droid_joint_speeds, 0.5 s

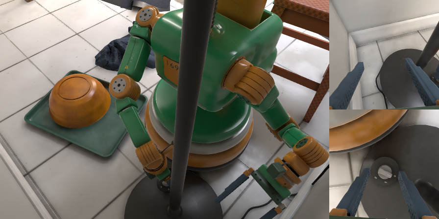R joints 60 -15 -89 55 76 -83 82, 269 90 83, -26 5 -97, 20 98 0, 56. L joints -31 19 72 138 84 -88 152, 283 323 265, 79 -19 -59, -22 -98 2, 80. Torso joints 89. Camera 526 332 898, -44 -43 -79, -71 70 1

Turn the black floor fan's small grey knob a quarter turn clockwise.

[-0.12, -0.14, -0.06, -0.35, -0.06, 0.13, -0.27, 0.45, 0.00, 0.00, 0.00, 0.00, 0.00, 0.00, 0.00, 0.00, 0.000]
